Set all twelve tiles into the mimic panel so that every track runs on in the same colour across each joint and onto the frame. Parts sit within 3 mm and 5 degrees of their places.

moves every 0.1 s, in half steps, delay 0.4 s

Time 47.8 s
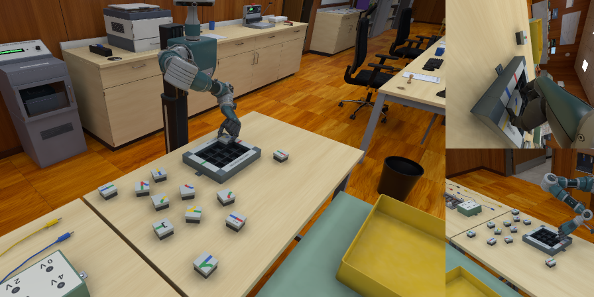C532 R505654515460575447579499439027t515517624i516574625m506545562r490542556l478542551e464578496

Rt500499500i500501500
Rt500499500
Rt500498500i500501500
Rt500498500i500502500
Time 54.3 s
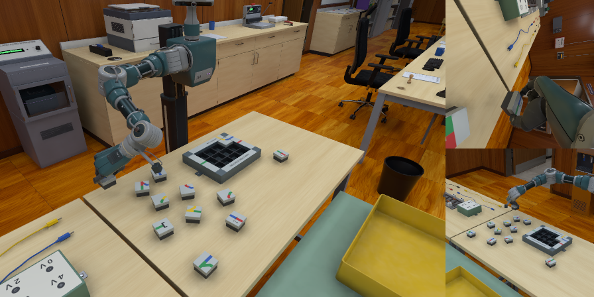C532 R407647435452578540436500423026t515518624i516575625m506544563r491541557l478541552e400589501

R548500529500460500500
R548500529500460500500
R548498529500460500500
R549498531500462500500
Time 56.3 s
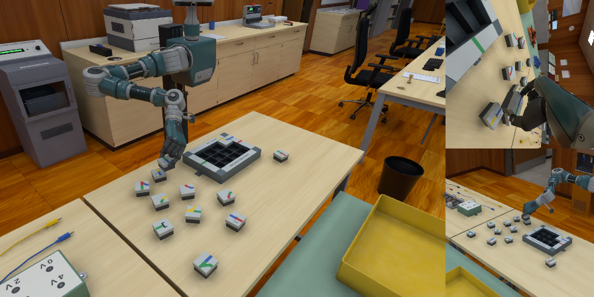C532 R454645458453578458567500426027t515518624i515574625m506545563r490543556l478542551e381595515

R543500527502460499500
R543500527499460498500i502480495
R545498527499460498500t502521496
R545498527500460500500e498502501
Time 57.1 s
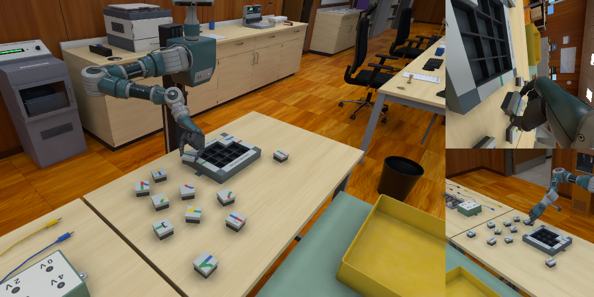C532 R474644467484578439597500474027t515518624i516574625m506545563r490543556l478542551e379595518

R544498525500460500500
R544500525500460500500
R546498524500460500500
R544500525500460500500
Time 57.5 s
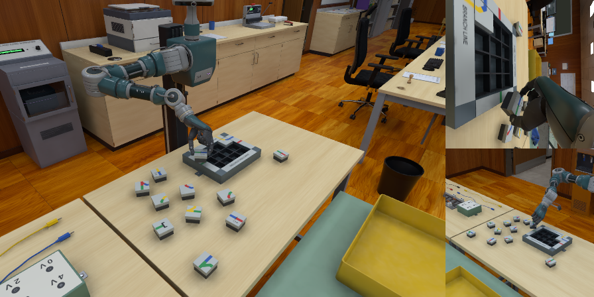C532 R484644472502578437600499503026t515518624i516574625m506545563r490543556l478542551e380595516

R543500523500460500500
R540500522500460500500
R535502520499460498500
R529504517500462500500
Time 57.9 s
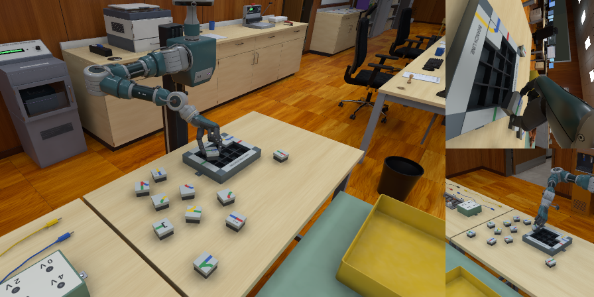C532 R493644476519578441595500531026t515518624i516574625m506545563r490543556l478542551e384593513

R522508513500464500500
R519508511500468500500
R513506509500478500500
R508502507500486500500
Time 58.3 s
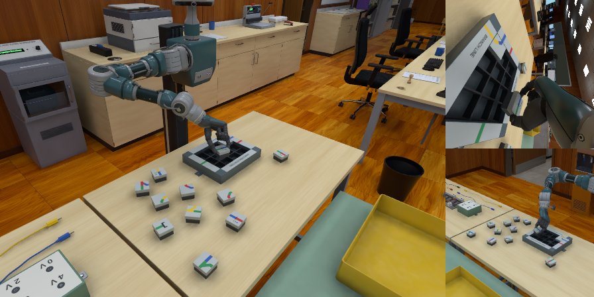C532 R502645480535578448583500556026t515518624i516574625m506545563r490543556l478542551e389591508

R503500505500492500500
hold
hold
R509508504501498515500
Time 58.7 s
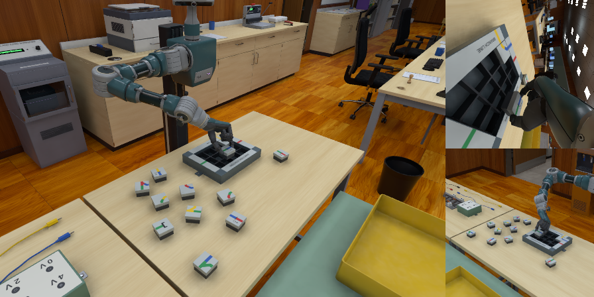C532 R507647482546578458568499573026t515518624i516574625m506545563r490543556l478542551e394590505

R515518503501494529500
R516524501500496527500t503520496
R507524501500498518500
R502516504499500507500
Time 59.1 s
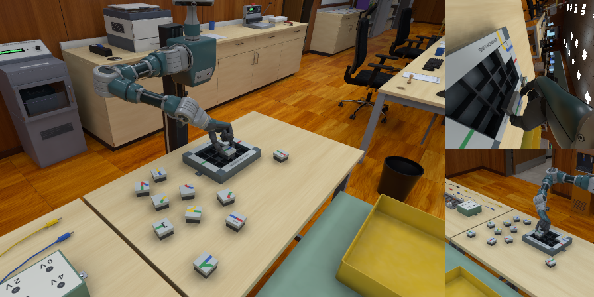C532 R507647483547578460566499575026t515518624i516574625m506545563r490543556l478542551e395590504

R505508506499500498500
R503506505500500487500
R496506505501500479500
R489506505502500477500t501523495i501482496
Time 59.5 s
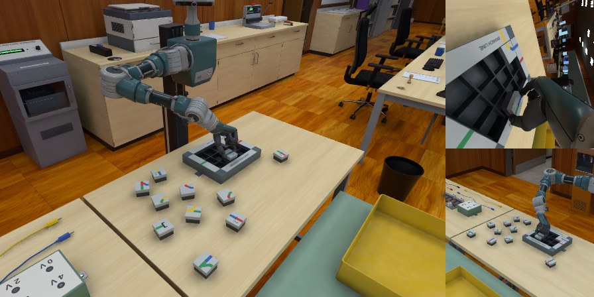C532 R509652482535585461563509577027t516518624i516574625m506545563r490543556l478542551e403589499

R488506504501500479500
R492512502501500488500
R495518503
R499514503
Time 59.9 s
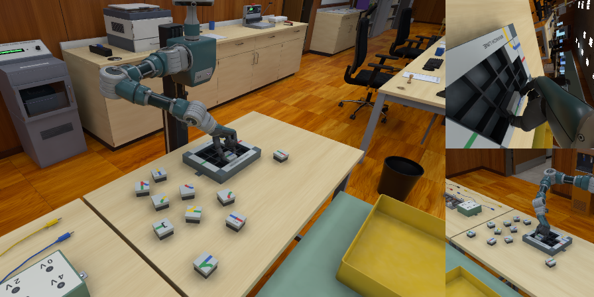C532 R509654482540583461564505577027t517517624i516573625m506545563r490543556l478542551e401590500

Rt501520496i503482496
hold
hold
R499498503499500498500
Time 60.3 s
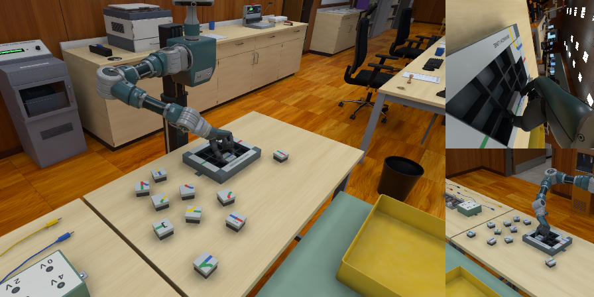C532 R508656483548579462564499577027t516517624i515574625m506545563r490543556l478542551e398591502

Rt500515498i501487498
Rt500505499i500496499
R500496504t500499500i500501500
Rt500498500i500501500
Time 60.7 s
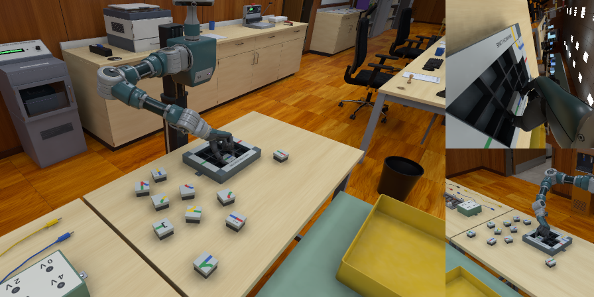C532 R508657483548579462564499577027t516517624i516574625m506545563r490543556l478542551e399591502

Rt500498500i500501500
Rt500498500i500502500
Rt500495500i500505500m500499502r500499501l500499501
Rt500494500i500507500m500499505r500499502l500500503
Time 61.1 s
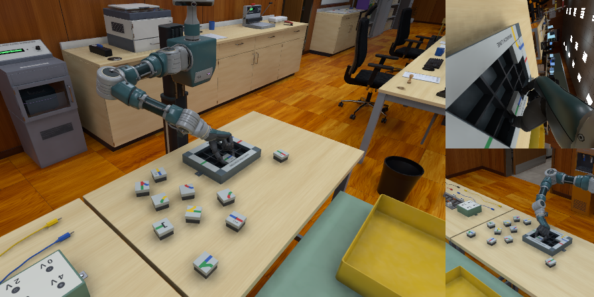C532 R508657483548579462564498577029t516517624i515576625m506545563r490543556l478542551e398591502

Rm500498507r500498506l500499504
Rm500499507r500499504l501497504
R499490503500502500500t499500500m500500506r500499507l501498504
R498476501500506500500i500501500r500499505l501499504
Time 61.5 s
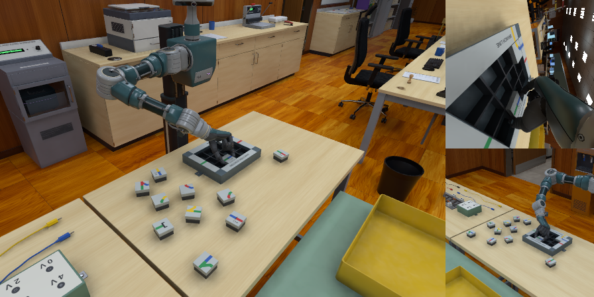C532 R508657483548579462564498577033t516513624i515578625m506545563r490543556l478542551e398591502

R495466496500516500500r500499503l500500502
R491466491500530500500r500500501l500500502
R486472487500538500500r500500501
R483476480500540500500
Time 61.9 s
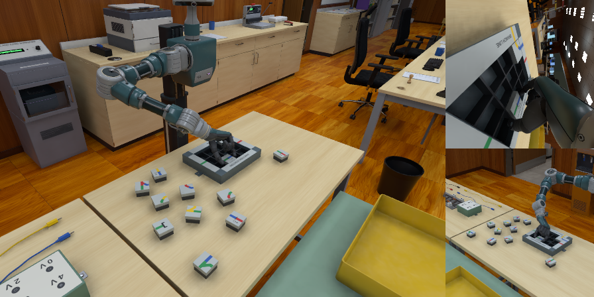C532 R508656483548579462564498577039t516509624i515584625m506543572r490541562l478539557e398591502

R480480474500540500500m500500501
R479482472500540500500
R479486472500542500500
R479492472500542500500
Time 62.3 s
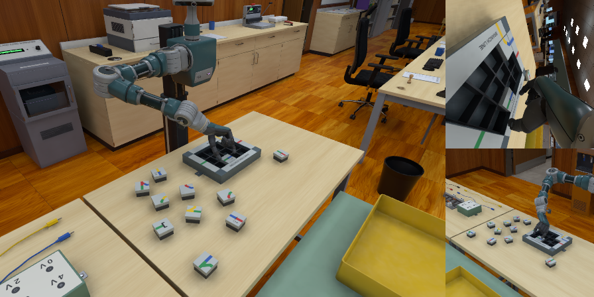C532 R506650480540579454577498564039t515509624i515584625m506543574r490540566l478539560e394591505

R479498472500540500500
R481500471498540501500
R480498470498542501500
R480498470500542500500
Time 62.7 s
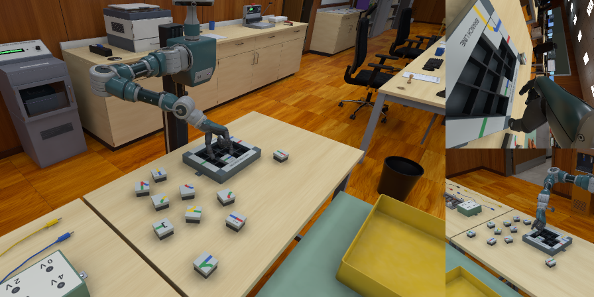C532 R501647473525579444592499539039t515509624i515584625m506543575r490540566l478539560e390591507

R480498470500540500500
R480500470498540501500
R480498470498542501500
R480498470500542500500
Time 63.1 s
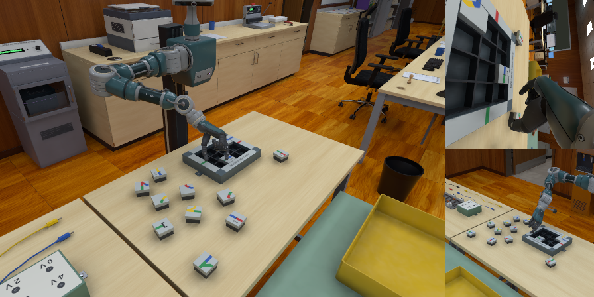C532 R496647466508579439599499511039t515509624i515584625m506543575r490540566l478539560e391591507

R480498470500540500500
R477500469500540500500
R479498468498540501500
R479498468499540503500
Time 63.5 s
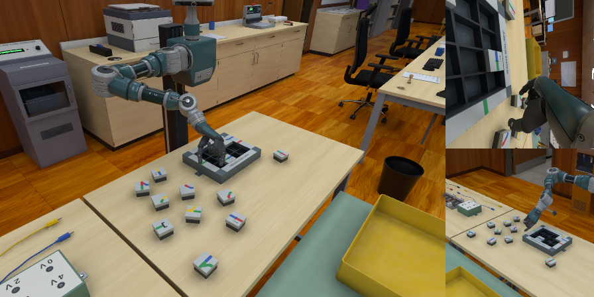C532 R491647459490579439598499482039t515509624i515584625m506543575r490540566l478539560e393591505

R481498467499540503500
R479498468500542500500
R479498468500542500500
R479500468500540500500
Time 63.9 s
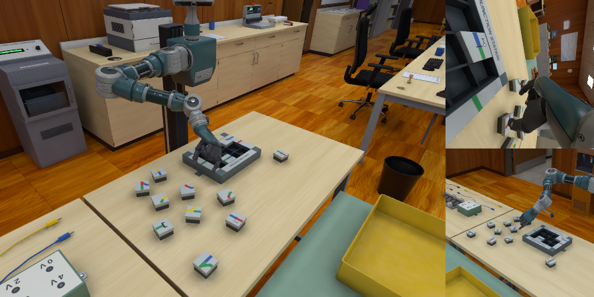C532 R486647452473579445589499455039t515509624i515584625m506543575r490540566l478539560e398590502

R478504466499540503500
R479506468499540503500
R484508472500540500500
R486510478500540500500
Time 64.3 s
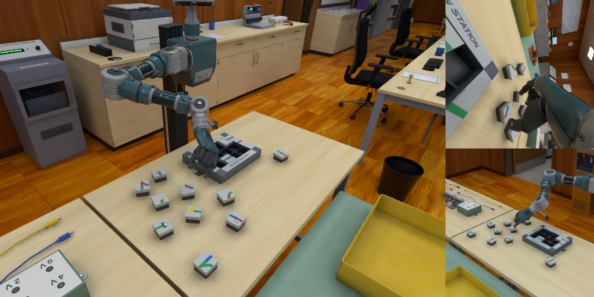C532 R481647446458579455572499431039t515509624i515584625m506543575r490540566l478539560e405590499

R489510483498536501500
R493508490498526501500
R495502496500516500500
R497500499
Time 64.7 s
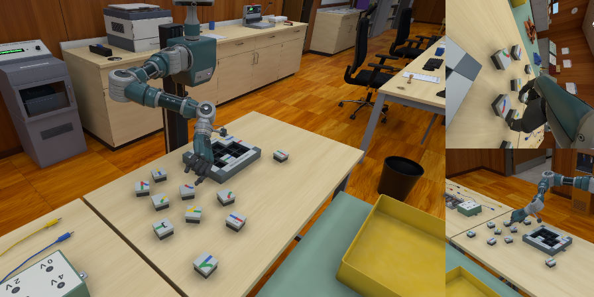C532 R477648439446579469549500413039t515509624i515584625m506543575r490540566l478539560e412591496

hold
hold
hold
R493516504499500503500
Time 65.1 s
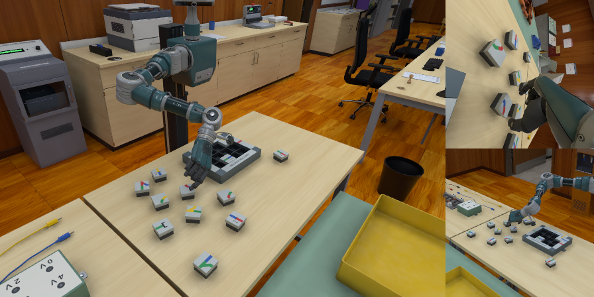C532 R475650436441578480531500405039t515509624i515584625m506543575r490540566l478539560e419592494

R487534502499502503500
R487540502501502502500
R494532501501502502500t500503500i500497500
R497522504t500508500i500492500
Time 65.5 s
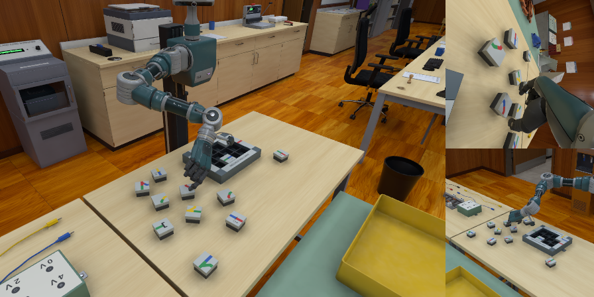C532 R475650436441578481531500405039t515509624i515584625m506543575r490540566l478539560e419592494

R500512504t500503500i500495500
R500504504t500508499i500492499m500500499r500500499l501500499
Rt500501500i500498500m500500499r499500500l501500500
R501500502t500503500i500496500m499500500r500500501
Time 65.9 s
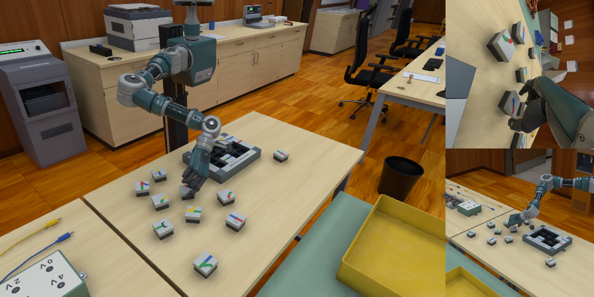C532 R472658436439577482529501404037t515511624i515582625m506543575r490540566l478539560e419594494

Rt501509499i501490499m500500499r500500499l500500499
Rt502522496i502478495m500500497r500500497l500500497
Rt503532491i504469490
R499496503t503530492i504472491m500500497r500500497l501501497
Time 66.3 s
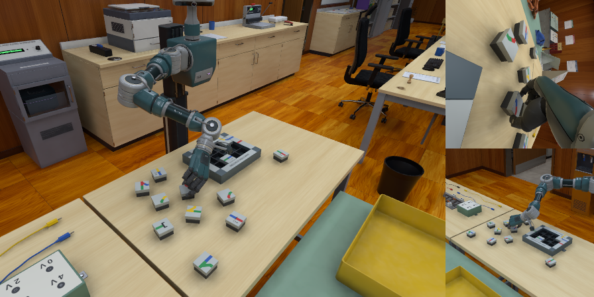C532 R473659436439577482529501404029t515516624i515577625m506543574r490540566l479539559e420595494

R499480503t503530492i504471491m500500497r500500497
R499462503t503528493i503472492m500500497l501501498
R500442504500498500500t503526494i502474493m500500497r500500497l500500498
R502434508500494500500t502524495i501477494m500500497l500500498
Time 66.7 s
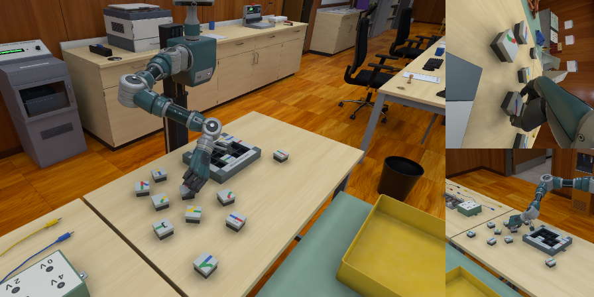C532 R473659436439577482529501404025t515518624i515574625m506543571r490540563l479539557e420595494

R505442515500482500500t502522496i501479495m500500497r500501497l500500498
R513460525500468500500t502519496i502481496m500500497l500501498
R521482537500462500500t502518497i503483497m500501498r500501498
R527492545499460498500t501516497i503484497m500501498r500501498l500501499
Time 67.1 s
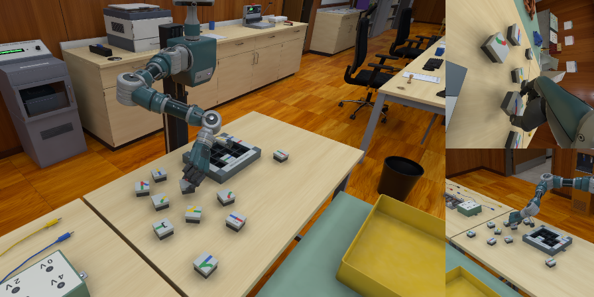C532 R473651436439577482530501405026t515518624i516574625m506544567r490540560l479540554e418593494

R532498549499460498500i502484497m500501499r500501499l500501499
R533498551500462500500r500501499
R533500553500462500500t500517497i501483496r500502499
R533500553500462500500i502482496
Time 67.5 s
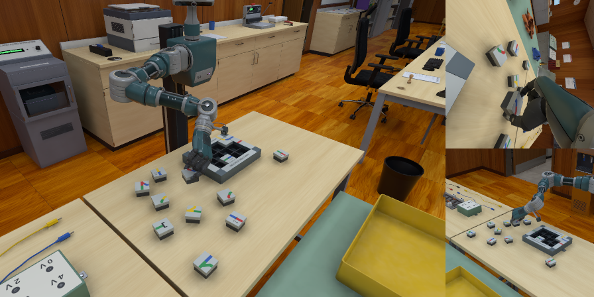C532 R476644441445577469550501414026t515518624i515574625m506544564r490541557l478541552e412591496

R531498552500460500500t501518497i502482496
R531498552500460500500
R531498552500460500500
R533500551502462499500
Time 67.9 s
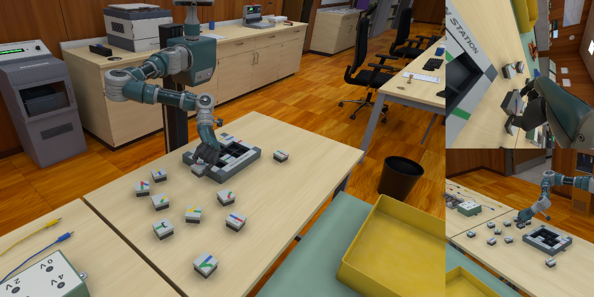C532 R484644451456577455572501431027t515518624i515574625m506545563r490543556l478542551e407591498

R533500551502462499500
R533498551499460498500
R533498551499460498500
R532498549500462500500
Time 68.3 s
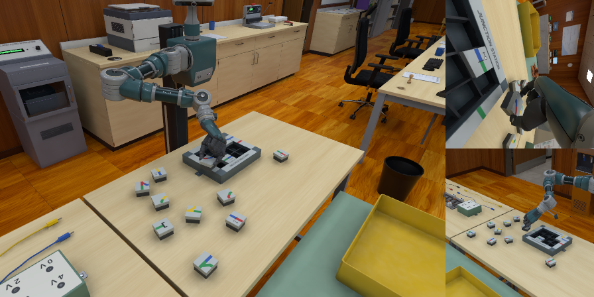C532 R491644460470577444589501454027t515518624i515574625m506545563r490543556l478542551e403591500

R532498549502462499500
R532498549502460499500
R530498550500460500500
R532498549500460500500
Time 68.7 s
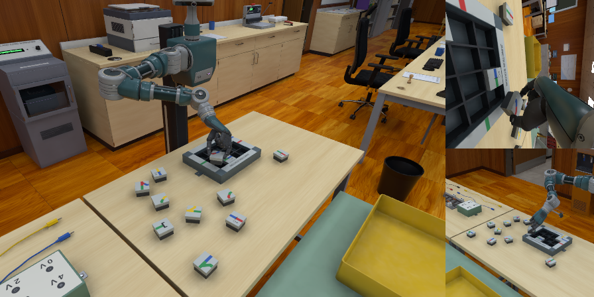C532 R498644470487577438598501480027t515518624i515574625m506545563r490543556l478542551e401591501

R532498549500460500500
R532498546501460497500
R531500547501462497500e506494495
R531500547500462500500e510494493
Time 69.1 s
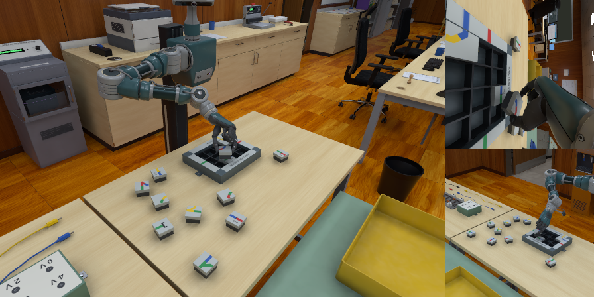C532 R506644479504577437600501508027t515518624i515574625m506545563r490543556l478542551e400591501

R532498546500460500500e513496491
R531502543500460500500e513500491
R525502537500462500500e513498491
R521504532500462500500e514498493
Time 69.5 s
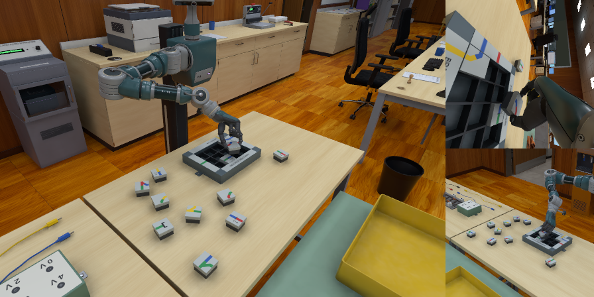C532 R513644489522578441593500536027t515518624i515574625m506545563r490543556l478542551e401591501

R515506526500464500500e514498493
R514508522500468500500e512498494
R510506515500478500500
R505504511500486500500
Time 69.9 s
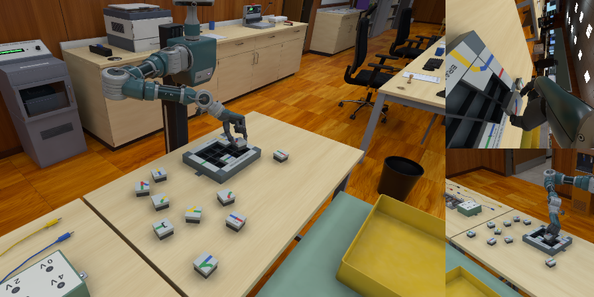C532 R520645497537578450580501560027t515518624i515574625m506545563r490543556l478542551e404591499

hold
R500500504
R500500504
hold
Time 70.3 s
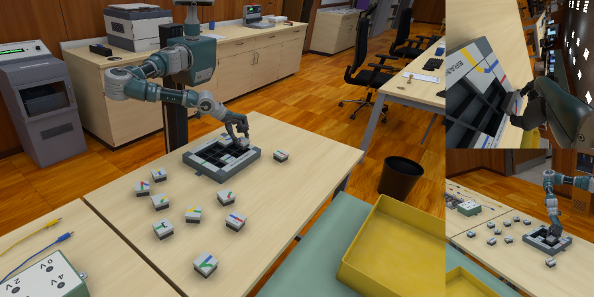C532 R523647501546578458567501575027t515518624i515574625m506545563r490543556l478542551e407590498

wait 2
R508506503499500516500
R514516502499500530500
R516522501498500528500
R507526501498500519500
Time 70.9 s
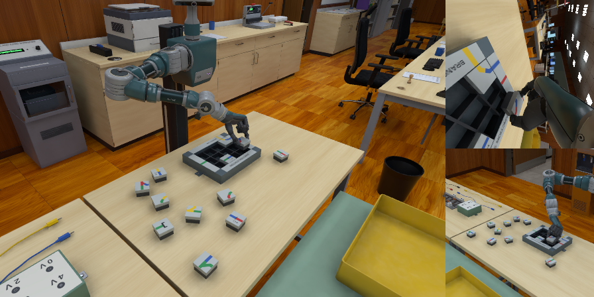C532 R523647501547578459565500576027t515518624i515574625m506545563r490543556l478542551e407590498

R504518503
R505508504500500500500
R503504505500500487500
R496506505500500478500
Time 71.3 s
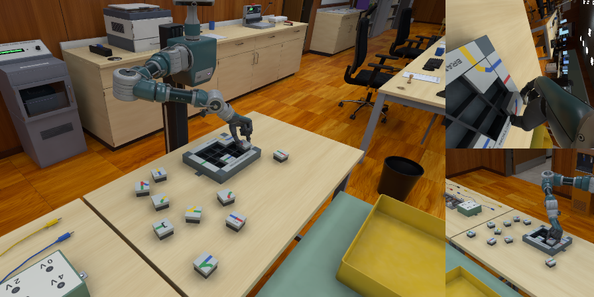C532 R525651501534584459564511576027t515518624i515574625m506545563r490543556l478542551e415589495

R488508504502500477500
R488508504501500479500
R492504502
R496500502500500496500t502520496
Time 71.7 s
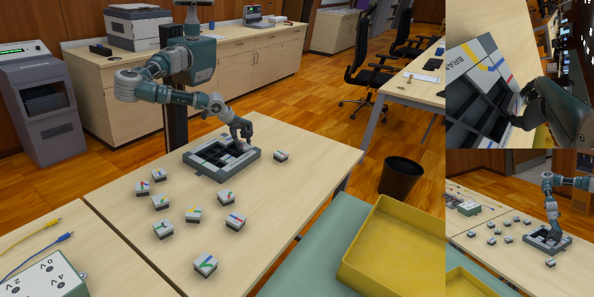C532 R525653500537583458565509576027t515517625i516573625m506545563r490543556l478542551e417590494

R499500503
hold
Rt501514498i501487498
R500498504t500505499i500496499
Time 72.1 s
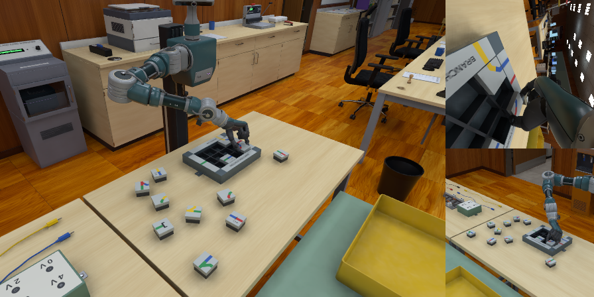C532 R524654500546579459565501576027t515517625i515573625m506545563r490543556l478542551e410592497

R500496504t500499500i501500500
Rt500499500i501501500
Rt500498500i500501500
Rt500498500i500502500
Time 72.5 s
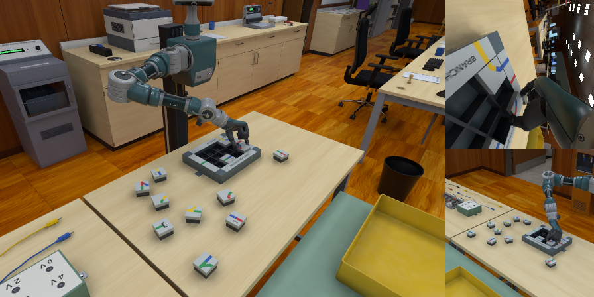C532 R524654500546579459565501576027t515517625i515574625m506545563r490543556l478542551e410592497

Rt500495500i500506500m500500502r500499501l500499501
Rt500494500i500508500m500499506r500499502l500500503
Rt500496500m500500506r500498506l500499504
Rm500500506r500499504l501497504
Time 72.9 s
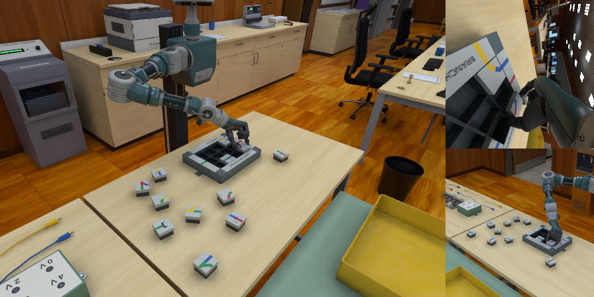C532 R524654500546579459565501576031t515515625i516576625m506545563r490543556l478542551e410592497

R499494503m500500505r500499506l501498505
R496480500500506500500m500499504r500499505
R489468492500514500500
R480466483499526498500m500500501l500500501
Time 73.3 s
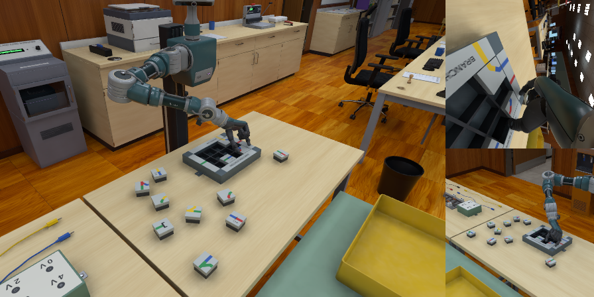C532 R524654500546579459565501576040t515509625i515584625m506544569r490541560l478541554e410592497

R469474471500534500500m500500501l500500501
R459484458500538500500
R453492448500538500500
R450498445499540498500
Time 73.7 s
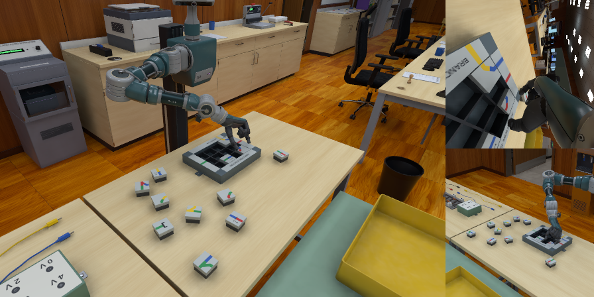C532 R522650499543579456570501571040t515509625i515584625m506543573r491540565l479539559e408591497

R449500443497540499500
R449498443498538501500
R450498445500538500500
R450500445500540500500
